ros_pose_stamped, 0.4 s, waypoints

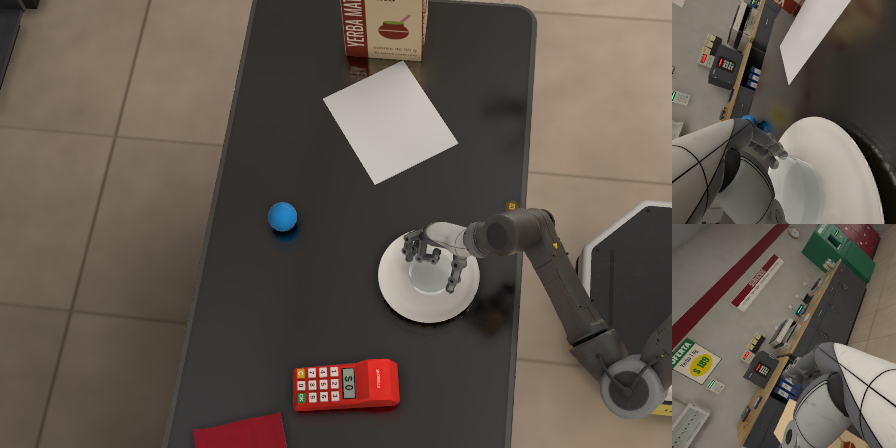R 518 -336 449, 83 55 -4, 55 -83 -12, 104, tips 9 -10 133, 25 112 135, 7 113 135, -11 113 131. L 649 267 44, 27 39 -88, -82 57 0, 86, tips 10 3 134, 25 -102 137, 7 -97 135, -11 -46 60. Camera 614 1000 1872, 12 -40 -91, -99 -13 -7
right_pose: {position: {x: 0.5180, y: -0.3361, z: 0.4492}, orientation: {x: -0.701, y: -0.168, z: -0.651, w: 0.240}}
right_gripper: {position: 0.1037}
right_thumb: {thumb_x: 0.0088, thumb_y: -0.0099, thumb_z: 0.1331}
right_index: {index_x: 0.0249, index_y: 0.1122, index_z: 0.1349}
right_middle: {middle_x: 0.0065, middle_y: 0.1127, middle_z: 0.1354}
right_ring: {ring_x: -0.0114, ring_y: 0.1131, ring_z: 0.1314}
left_pose: {position: {x: 0.6489, y: 0.2666, z: 0.0442}, orientation: {x: -0.448, y: 0.860, z: 0.116, w: 0.217}}
left_gripper: {position: 0.0864}
left_thumb: {thumb_x: 0.0098, thumb_y: 0.0031, thumb_z: 0.1341}
left_index: {index_x: 0.0251, index_y: -0.1023, index_z: 0.1368}
left_middle: {middle_x: 0.0066, middle_y: -0.0965, middle_z: 0.1352}
left_ring: {ring_x: -0.0108, ring_y: -0.0464, ring_z: 0.0599}

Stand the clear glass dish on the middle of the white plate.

right_pose: {position: {x: 0.5183, y: -0.3366, z: 0.4490}, orientation: {x: -0.701, y: -0.168, z: -0.651, w: 0.239}}
left_pose: {position: {x: 0.6529, y: 0.2657, z: 0.0303}, orientation: {x: -0.448, y: 0.860, z: 0.115, w: 0.217}}
left_gripper: {position: 0.0712}
left_thumb: {thumb_x: 0.0078, thumb_y: -0.0071, thumb_z: 0.1353}
left_index: {index_x: 0.0251, index_y: -0.1024, index_z: 0.1368}
left_middle: {middle_x: 0.0065, middle_y: -0.0862, middle_z: 0.1341}
left_ring: {ring_x: -0.0108, ring_y: -0.0452, ring_z: 0.0610}
